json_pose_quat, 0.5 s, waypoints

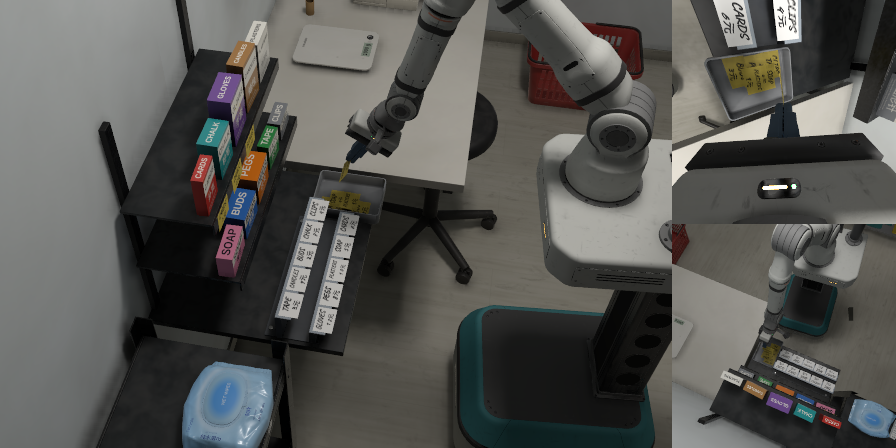R 572 -125 125, 47 -10 -87, 87 -10 48, 0. Camera 487 1201 1446, 6 -65 -76, -100 -9 0
{"arm": {"position": [0.572, -0.125, 0.125], "rotation": [0.200, 0.728, 0.639, 0.150], "gripper": 0.000}}

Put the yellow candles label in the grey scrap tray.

{"arm": {"position": [0.573, -0.134, 0.058], "rotation": [0.032, 0.746, 0.665, 0.021]}}
